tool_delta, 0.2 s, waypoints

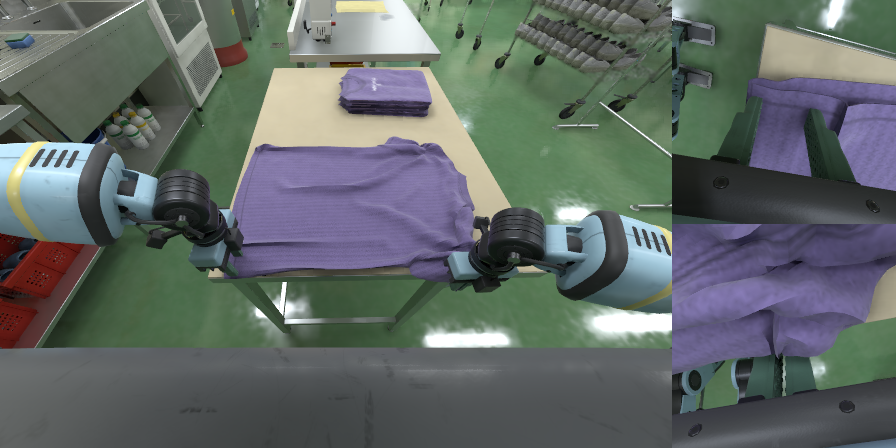R 281 514 188, 0 100 -1, 100 0 4, 5. L -228 470 225, 0 100 -1, -3 1 100, 38. Base. Head 0 55. Camera 1289, 0 82 57, 100 0 0

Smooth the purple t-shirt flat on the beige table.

R501500500500500500495 L499501506
